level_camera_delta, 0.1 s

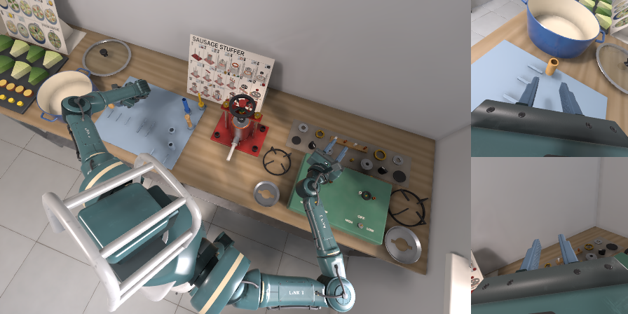R 381 749 329, 65 10 75, 76 0 -65, 35. L -565 991 680, -77 62 11, 10 -6 99, 42. Base. Camera 1081, 2 93 36, 100 -2 0

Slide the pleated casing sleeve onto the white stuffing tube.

R500500500 L465512513494503506500 B500500500
